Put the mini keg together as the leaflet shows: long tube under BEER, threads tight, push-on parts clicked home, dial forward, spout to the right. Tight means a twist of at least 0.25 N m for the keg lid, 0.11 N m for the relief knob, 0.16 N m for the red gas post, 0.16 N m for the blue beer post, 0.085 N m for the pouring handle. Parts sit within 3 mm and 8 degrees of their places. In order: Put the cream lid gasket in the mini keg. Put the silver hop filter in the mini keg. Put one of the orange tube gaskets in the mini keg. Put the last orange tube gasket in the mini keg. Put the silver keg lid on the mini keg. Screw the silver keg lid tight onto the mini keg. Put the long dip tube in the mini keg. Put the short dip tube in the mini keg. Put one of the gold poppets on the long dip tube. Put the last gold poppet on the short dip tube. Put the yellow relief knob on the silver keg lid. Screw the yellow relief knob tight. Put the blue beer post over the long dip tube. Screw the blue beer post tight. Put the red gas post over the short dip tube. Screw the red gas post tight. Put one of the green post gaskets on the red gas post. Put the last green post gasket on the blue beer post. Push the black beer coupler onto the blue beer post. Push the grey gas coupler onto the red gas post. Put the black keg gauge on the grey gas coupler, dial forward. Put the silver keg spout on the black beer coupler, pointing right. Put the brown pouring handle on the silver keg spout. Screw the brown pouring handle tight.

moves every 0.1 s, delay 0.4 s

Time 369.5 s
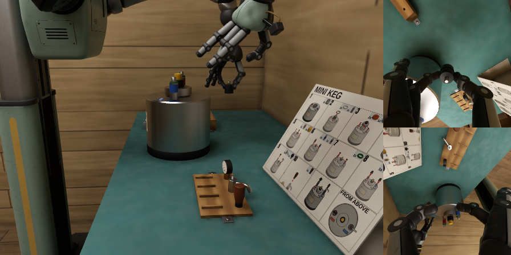C516 R532512439481591536411500454033t500474629i523599633m500524630r477603629e474434387 L532533525500600500586500450021t500520644i523421645m500481646r477421645e489439581

L460480474499485502500e494485492
L459482474499485501500e496490492
L460482475499485501500e494485488
L459484474499486502500e494485486
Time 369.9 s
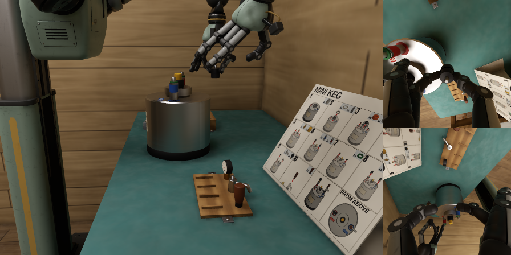C516 R532512438481591536411500454033t500474629i523599633m500524630r477603629e475434387 L519522516499600499595501470021t500520644i523421645m500481646r477421645e484427578

L460484474499486502500e496491486
L466488478499487501500
L474493484499489501500
L483503490
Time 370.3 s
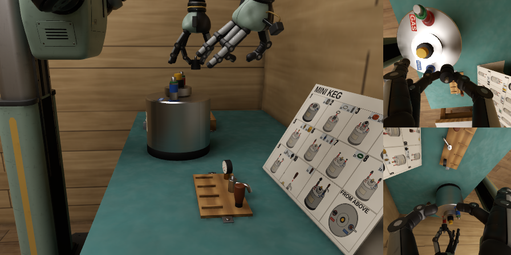C516 R532512439481591536411500454033t500474629i523599633m500524630r477603629e475434387 L499514502497600498600502494021t500520644i523421645m500481646r477421645e481421574

L490512495500498501500
R499499501 L495514498
L498512500
L499507501
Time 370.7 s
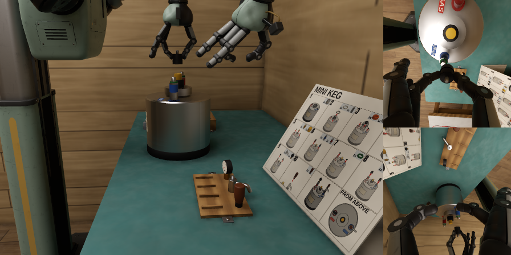C516 R532512438481591536411500454033t500474629i523599633m500524630r477603629e475435387 L490512496497600497600503507021t500520644i523421645m500481646r477421645e481420570

hold
hold
hold
hold
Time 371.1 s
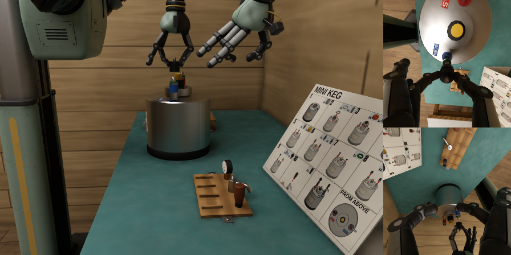C516 R532512438481591536411500454033t500474629i523599633m500524630r477603629e475435387 L489518495496600497600504508021t500520644i523421645m500481646r477421645e483423568

L498503501501500499500
L497506501502500499500
L497508501
L497508500501500500500
L498506501
L499505501
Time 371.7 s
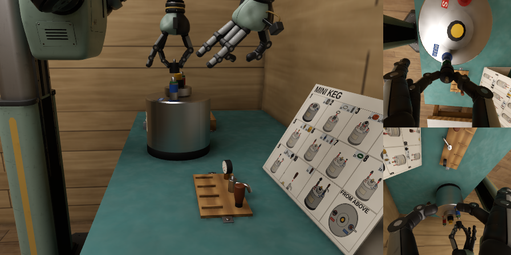C516 R532512438481591536411500454033t500474629i523599633m500524630r477603629e475435387 L489519495497600499600503508021t500520644i523421645m500481646r477421645e484424567

hold
hold
hold
L498502501
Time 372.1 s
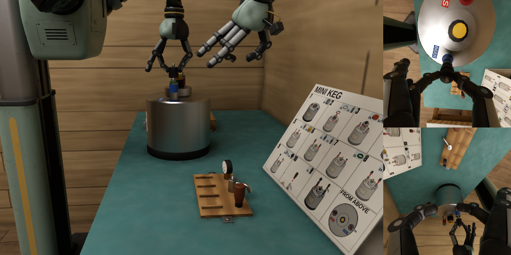C516 R532512438481591536411500454033t500474629i523599633m500524630r477603629e475435387 L488522495497600500600503508021t500520644i523421645m500481646r477421645e485425565

L498506501
L499507501
L499506501
L499504501
hold
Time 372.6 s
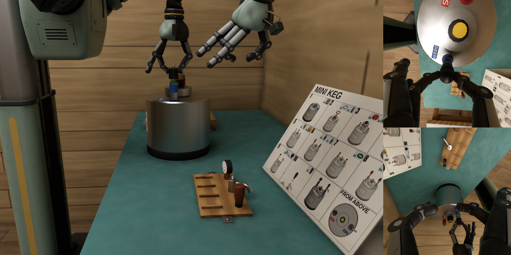C516 R532512438481591536411500454033t500474629i523599633m500524630r477603629e475435387 L488523495497600500600503508021t500520644i523421645m500481646r477421645e485426565

hold
L499501501
L499500501
L499498501
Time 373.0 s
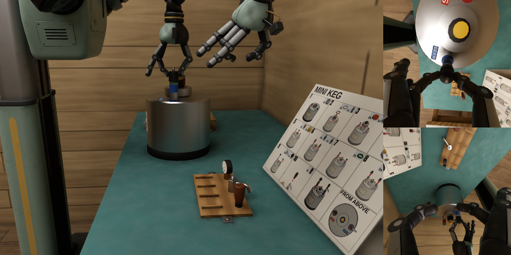C516 R532512439481591536411500454033t500474629i523599633m500524630r477603629e475435387 L488525495497600500600503508021t500519644i523421645m500481646r477421645e486427565

L499497501
L499497501
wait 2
L499498501t500488496m500521492
L499499501t500499500m500501500
Lt500501500m500499500
hold
Lt500501499m500500499
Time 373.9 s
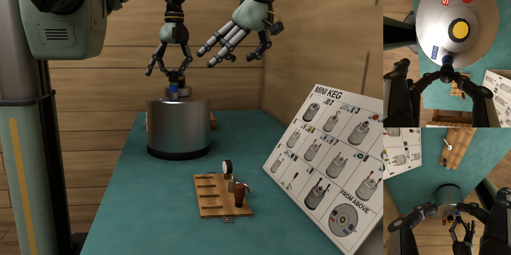C516 R532512438481591536411500454033t500474629i523599633m500524630r477603629e475435387 L488525495497600500600503508023t500521645i523421645m500479647r477421645e486427565

hold
L498496501t500505500i500498499m500496500r500498499
L498491501t500509500i500488493m500492500r500488493
L499484501i500483490r500483489
L499480501i500483489m500496500r500484489
L499482501i500489492r500488491
L499488501i500494495r500492494e495491499
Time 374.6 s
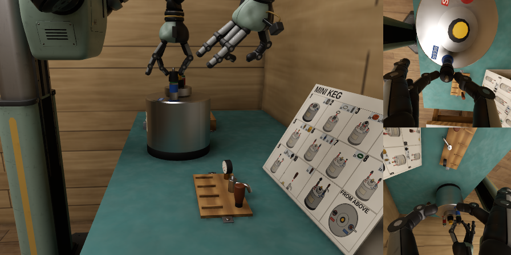C516 R532512438481591536411500454033t500474629i523599633m500524630r477603629e475435387 L488522495497600500600503508036t500527645i523415642m500473647r477415642e485426565

Li500496496r500495496
Li500496496
L498499501r500499499
Li500498498r500498498
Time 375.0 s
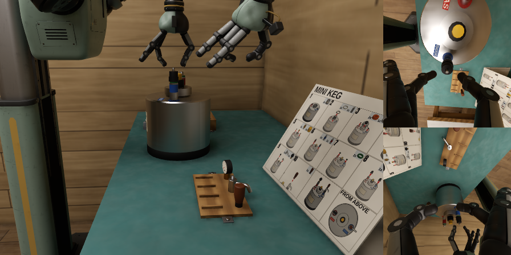C516 R532512438481591536411500454033t500474629i523599633m500524630r477603629e475434387 L488516495497600500600503508042t500530644i523402633m500471647r477400632e483422566

L499499502
hold
R498497501 L499498501i500494495
R498491501e502493502 L499492501e501494498
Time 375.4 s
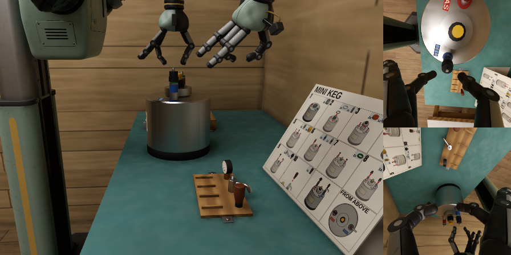C516 R532512438481591536411500454033t500474629i523599633m500524630r477603629e475434387 L488515495497600500600503508042t500531644i523403634m500471647r477399631e482421566

R499484501e502484502 L498484501i500494494e501485498
R499477501e502478503 L498478501i500497497e500479498
R498473501e502477503 L498474501e499478499
R498474501e502478503 L499474501i500497497e499478499
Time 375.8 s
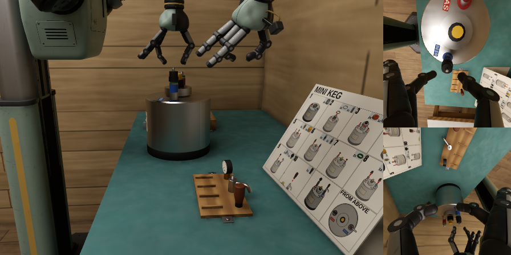C516 R532511438481591536411500454033t500474629i523599633m500524630r477603629e474433387 L488514495497600500600503508042t500531644i523400632m500471647r477399631e482420567

R499477501e502479503 L499477501e500480499
R499480501e503481503 L499480501e501482498
R499480501e503481502 L499481501e501481498
R499479501e502480502 L499480501e501480498
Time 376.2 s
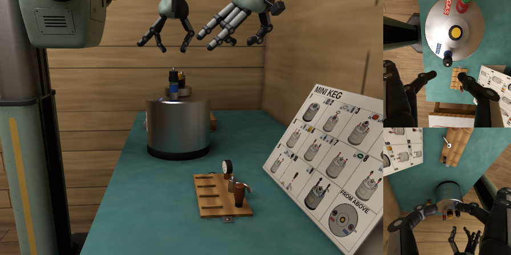C516 R532499438481591536411500454033t500474629i523599633m500524630r477603629e474423387 L488502495497600500600503508042t500531644i523400631m500471647r477399631e482410567

R499479501e502479502 L498479501e501480498
R498483502e503481501 L498483501e502482498
R498491502e503489501 L499491502e503490498
L499497502
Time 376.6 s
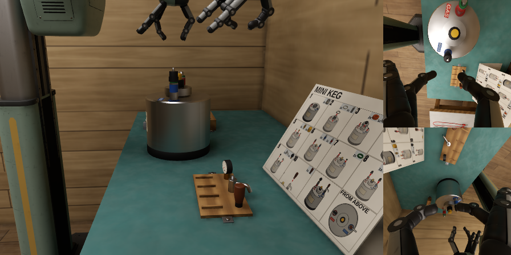C516 R532491438481591536411500454033t500474629i523599633m500524630r477603629e474414388 L488495495497600500600503508042t500531644i523400631m500471647r477399631e482401567

hold
hold
hold
R497499501 L498499502
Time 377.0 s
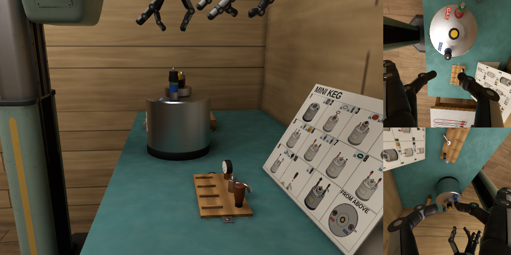C516 R532487438481591536411500454033t500474629i523599633m500524630r477603629e475409387 L488490495497600500600503508042t500531644i523400631m500471647r477399631e483396566

R497504503501500500500 L498502507
R496512506502500501500 L497507514
R494525510503500501500 L496514525
R492536514503500502500 L495520536
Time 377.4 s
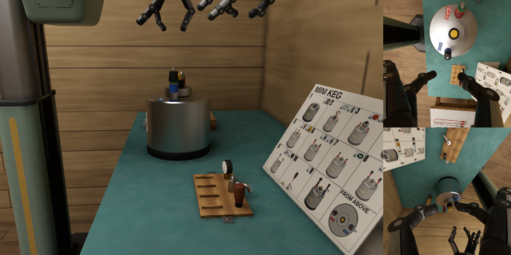C516 R532487439481591536411500454033t500474629i523599633m500524630r477603629e474409387 L488490496497600500600503508042t500531644i523400631m500471647r477399631e482396567

R491540516504500502500 L494524542
R491539516504500502500 L493526545500500499500
R492529511503500501500 L492526545e496514535
R494518506502500500500 L492526545e493514535
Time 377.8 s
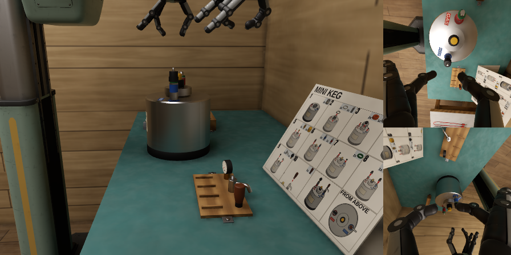C516 R530498442479589540411500454033t500474629i523599633m500524630r477603629e476416385 L487496505497600500600503508042t500531644i523400631m500471647r477399631e483399576

R497507503 L493526544501499500500
R498501501 L493527544
R499499501500500500500 L492528544
L490528543500500499500
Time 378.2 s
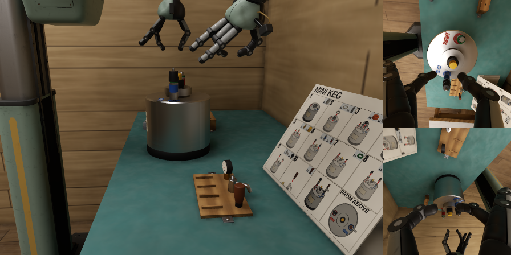C516 R528511447477587543412500453033t500474629i523599633m500524630r477603629e478424384 L484508525498600499600502508042t500531644i523400631m500471647r477399631e482406592

L488530541e485521534
L486531539
L484533536501499499500
L482535533e481538531
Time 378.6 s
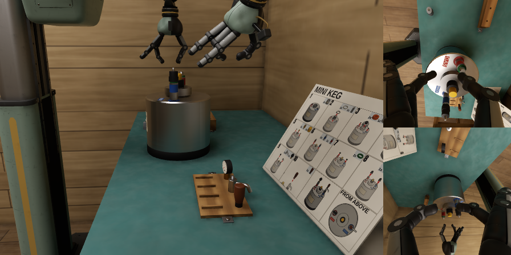C516 R527512447477587544412500453033t500474629i523599633m500524630r477603629e478424384 L481521544498600500600502508042t500531644i523400631m500471647r477399631e477416609

L480536531e477540531
L478536529e473542529
L476537525500500499500e468544528
L474538523e466539522
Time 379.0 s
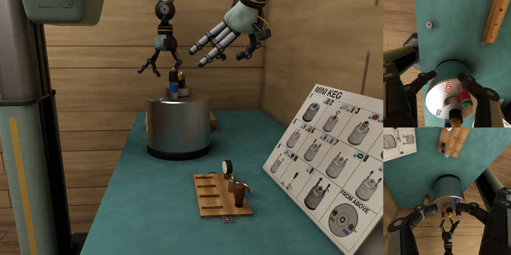C516 R527512447477587544412500453033t500474629i523599633m500524630r477603629e478424384 L474536560499600500600501509042t500531644i523400631m500471647r477399631e469429623

L473539522e463535521
L474538521500499499500e463527517
L474537520e466519514
L477534518e467518511
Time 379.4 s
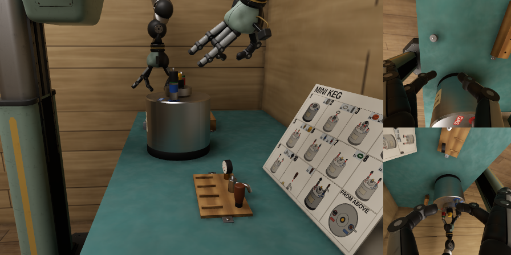C516 R527512447477587544412500453033t500474629i523599633m500524630r477603629e478424384 L464553571499600500600501509042t500531644i523400631m500471647r477399631e455447635

L482529514
L489523509
L495518503500500499500
L498514501
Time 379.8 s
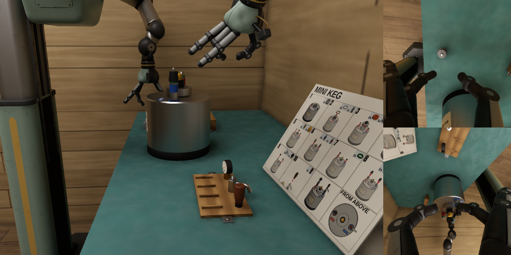C516 R527512447477587544412500453033t500474629i523599633m500524630r477603629e478424384 L452571581499600500599501510042t500531644i523400631m500471647r477399631e439457642

L499508500
hold
hold
hold
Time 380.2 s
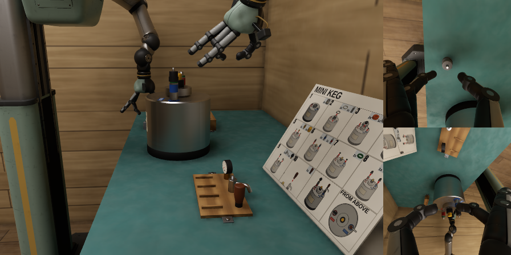C516 R527512447477587544412500453033t500474629i523599633m500524630r477603629e478424384 L451579583500600500600500510042t500531644i523400631m500471647r477399631e436461642

hold
hold
hold
R499499499 L499500499
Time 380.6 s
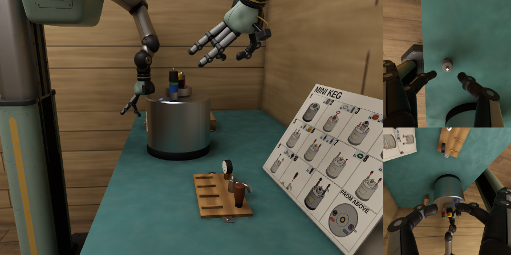C516 R527512447477587544412500453033t500474629i523599633m500524630r477603629e478424384 L451579582500600500600500510042t500531644i523400631m500471647r477399631e436461642

R499499498
L499499499
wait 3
L499505500
L499512500
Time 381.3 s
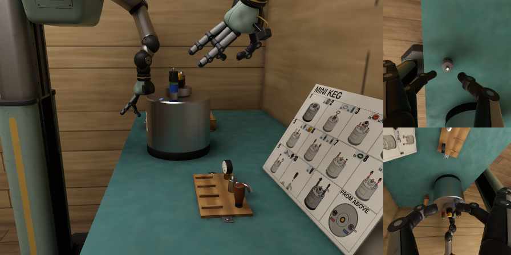C516 R527512447477587544412500453033t500474629i523599633m500524630r477603629e478424384 L450579582500600500600500510042t500531644i523400631m500471647r477399631e437461642

L499518500
L499521501
L499518500
L499513500
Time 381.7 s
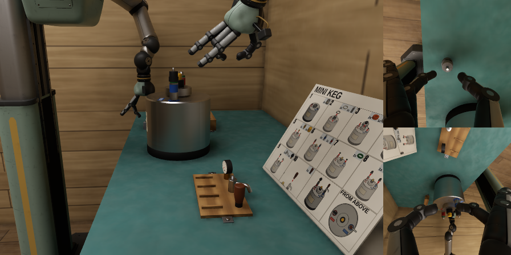C516 R527512447477587544412500453033t500474629i523599633m500524630r477603629e478424384 L450583582500600500600500510042t500531644i523400631m500471647r477399631e438463641

L499506500
L499501500
hold
Lt500497501i500498498m500504500r500498498
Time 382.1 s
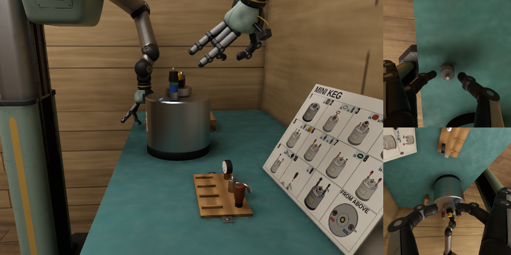C516 R527512447477587544412500453033t500474629i523599633m500524630r477603629e478424384 L450590582500600500600500510042t500531644i523400631m500471647r477399631e440467639

Lt500496501m500505500
Lt500496500m500505500
Lt500495500m500505500
Lt500494500i500497497m500505500
Lm500505500
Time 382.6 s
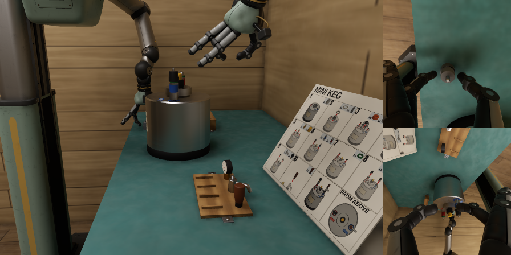C516 R527512447477587544412500453033t500474629i523599633m500524630r477603629e478424384 L450590582500600500600500510036t500528645i523400632m500474647r477400631e440467639

Lt500495500m500505500
Lt500495500m500505500
Lt500495499m500507498r500498498
Lt500486495i500499499m500521491r500501500
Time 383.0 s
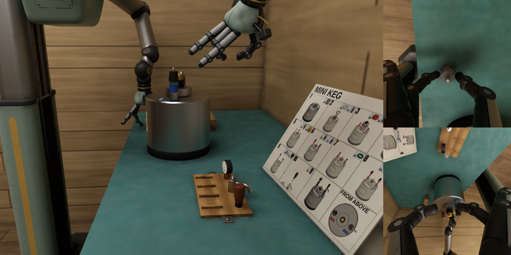C516 R527512447477587544412500453033t500474629i523599633m500524630r477603629e478424384 L450590582500600500600500510025t500523645i523401632m500480647r477400631e440467639

Lt500478490i500502502m500533482r500504503
Lt500475488i500505504m500536480r500506505
Lt500475488i500506504m500536480r500505504
Li500506504r500503502
Lt500476489i500506504r500503502
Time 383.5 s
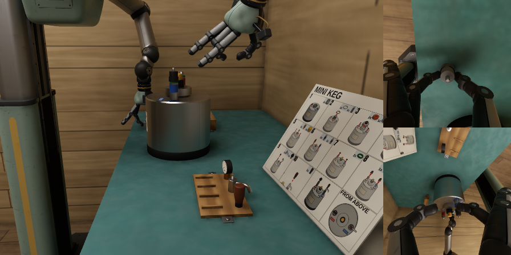C516 R527512447477587544412500453033t500474629i523599633m500524630r477603629e478424384 L450590582500600500600500510021t500521645i523403634m500482646r477404634e440467639

Li500507504
Li500507504r500503502
hold
L499496500i500505503
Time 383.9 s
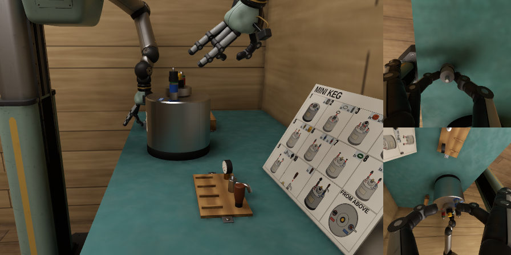C516 R527512447477587544412500453033t500474629i523599633m500524630r477603629e478424384 L450590582500600500600500510020t500520644i523410639m500482646r477410639e440467639

L499490500
L500486500
L500486500
L499489500
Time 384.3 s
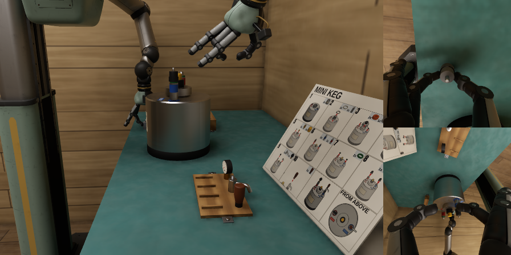C516 R527512447477587544412500453033t500474629i523599633m500524630r477603629e478424384 L450589582500600500600500510020t500520644i523417643m500482646r477412641e439467639

hold
hold
hold
L500492499
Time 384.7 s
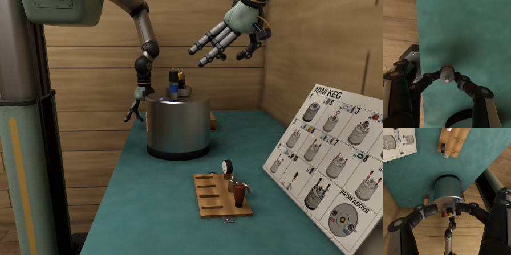C516 R527512447477587544412500453033t500474629i523599633m500524630r477603629e478424384 L450584582500600500600500510020t500520644i523419644m500482646r477412641e437464641

L500484499
L502477497
L504472494e506488500
L509469489
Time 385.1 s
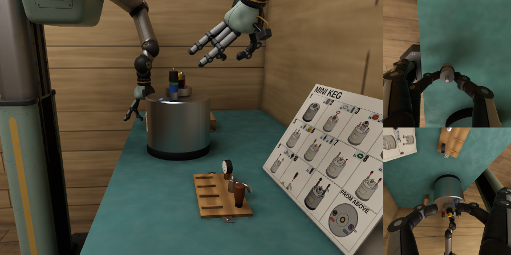C516 R528512447477587544412500453033t500474629i523599633m500524630r477603629e478424384 L451582582500600500600500510020t500520644i523419644m500482646r477412641e437463641

L513469484
L518467479
L522464475500501501500
L524464474
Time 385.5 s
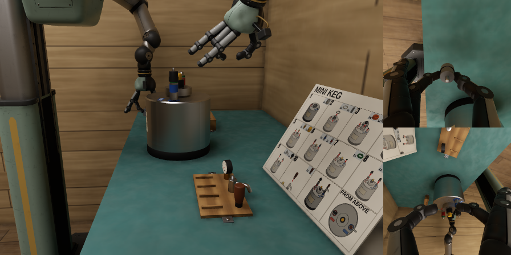C516 R527512447477587544412500453033t500474629i523599633m500524630r477603629e478424384 L453571579501600500600499510020t500520644i523419644m500482646r477412641e438458642

L524464474e541483477
L523463473e542473474
L523463473e539466472
Re502498502 L523464474501501501500e535459470
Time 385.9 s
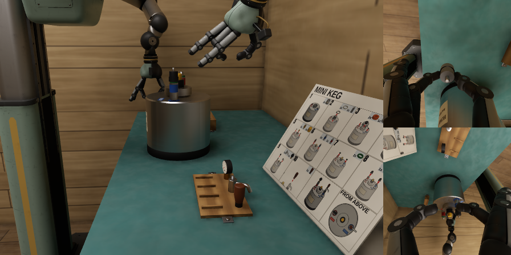C516 R528512447477587544412500453033t500474629i523599633m500524630r477603629e478424384 L463556569500600500600500509020t500520644i523419644m500482646r477412641e453454636

L523464474e529460470
L523463474e522458471
L523463474e516462474
L523463474e512463473
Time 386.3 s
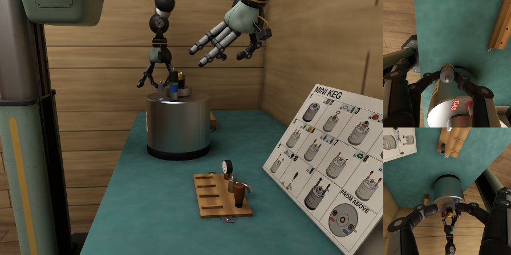C516 R527512447477587544412500453033t500474629i523599633m500524630r477603629e478424384 L475538556499600501600501508020t500520644i523419644m500482646r477412641e469440624

L522464475499501500500e507463475
L520469478e505471478
L517477482500501501500
L512491487
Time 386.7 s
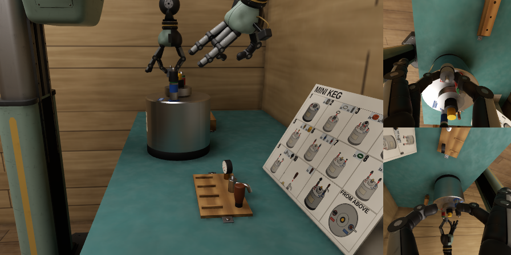C516 R527512447477587544412500453033t500474629i523599633m500524630r477603629e478424384 L484524546499600501600501508020t500520644i523419644m500482646r477412641e477422612

L507504492
L502511497
L500512500
L499507501
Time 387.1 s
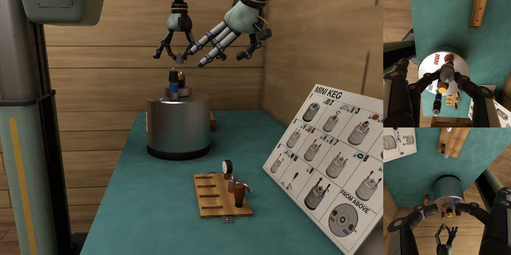C516 R527512447477587544412500453033t500474629i523599633m500524630r477603629e478424384 L492514538498600501600502507020t500520644i523419644m500482646r477412641e480413603

L498502501
L498500501500500499500
hold
L499499501
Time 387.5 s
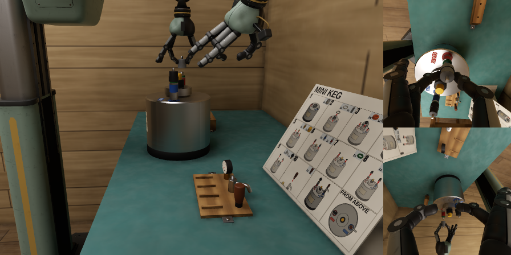C516 R528512447477587544412500453033t500474629i523599633m500524630r477603629e478424384 L493519537498600501600502507020t500520644i523419644m500482646r477412641e482416602

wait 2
L499499501
hold
L499499502
hold
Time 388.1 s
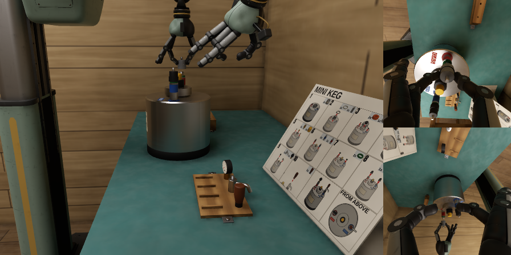C516 R528512447477587544412500453033t500474629i523599633m500524630r477603629e478424384 L493519537499600501600501507020t500520644i523419644m500482646r477412641e482416602

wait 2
L498502501
L498505501
L498507501
L498507501500500501500
L498506501
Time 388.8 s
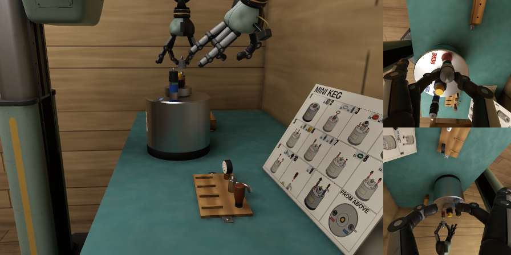C516 R527512447477587544412500453033t500474629i523599633m500524630r477603629e478424384 L493519537499600501600501507020t500520644i523419644m500482646r477412641e482417602

L499504501
hold
hold
hold
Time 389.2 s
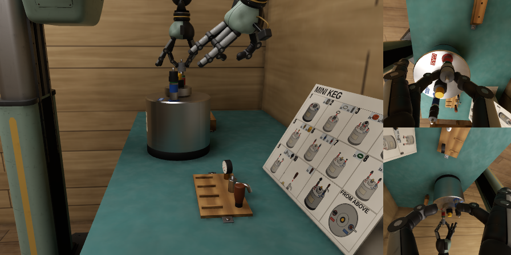C516 R528512447477587544412500453033t500474629i523599633m500524630r477603629e478424384 L493522537498600501600502507020t500520644i523419644m500482646r477412641e483419602

L499503501
L499506501
L498507501
L499507501
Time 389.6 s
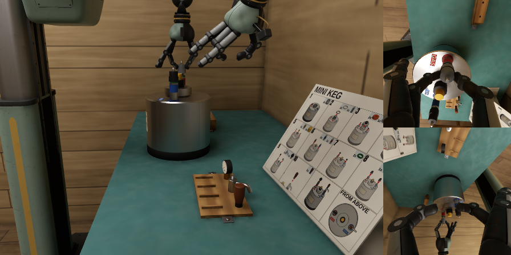C516 R527512447477587544412500453033t500474629i523599633m500524630r477603629e478424384 L493523537498600501600502507020t500520644i523419644m500482646r477412641e483419602

L499504501
hold
hold
L499502502
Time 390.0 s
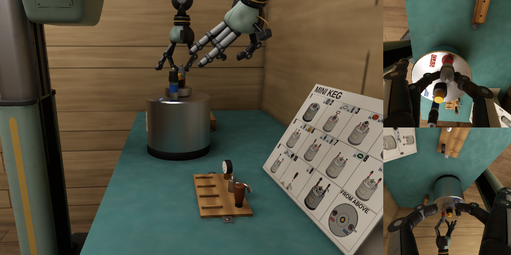C516 R527512447477587544412500453033t500474629i523599633m500524630r477603629e478424384 L493525537498600501600502507020t500520644i523419644m500482646r477412641e483421601

L499500501
L499498501
L499497502
hold
L498497501
hold
